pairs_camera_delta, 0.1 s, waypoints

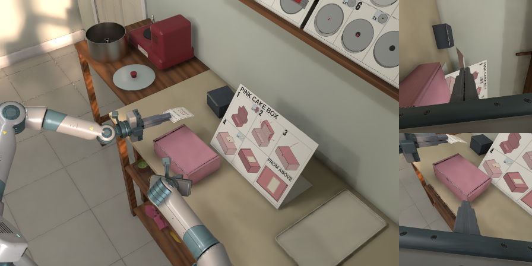R -71 159 1495, 15 -6 99, 98 13 -14, 0. L -129 -65 1715, 90 -27 35, 4 -73 -68, 0. Base. Camera 2156, 0 -70 -71

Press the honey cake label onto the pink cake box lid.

R: position x=+19 y=-27 z=+29 rotation rx=+0.1 ry=+1.2 rz=+0.9 | L: position x=+9 y=+38 z=-25 rotation rx=-2.2 ry=-1.0 rz=+2.6 grip=-1 | base forward=+0 left=+0 turn_left=+0.0
